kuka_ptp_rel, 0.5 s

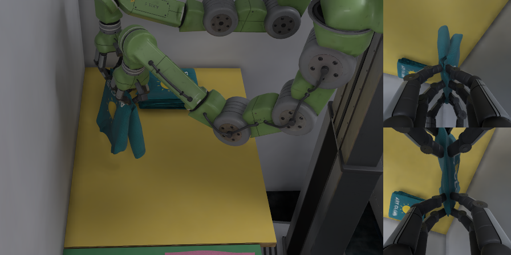R joints -7 17 62 28 131 138 107, 593 -117 286, -3 6 -100, 88 47 0, 2, tips 16 -6 147, 18 12 147, -18 11 146, -18 -7 146. L joints -19 12 29 85 138 143 -3, 540 -18 290, 16 -30 -94, 88 47 0, 1, tips 19 1 147, 18 -16 146, -18 -8 148, -18 9 147. Torso joints 837. Base. Camera 370 1116 1293, -1 -71 -70, -100 -4 6

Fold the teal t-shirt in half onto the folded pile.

R: PTP_REL {A1 -0.34, A2 -0.86, A3 0.99, A4 0.28, A5 -0.50, A6 0.49, A7 -0.03}
R: GRIP(0.0)
L: PTP_REL {A1 0.17, A2 -0.77, A3 0.55, A4 0.69, A5 -0.30, A6 0.59, A7 -0.48}
L: GRIP(0.0)
SET_base({forward 27.7, left -29.4, turn_left -13.21})
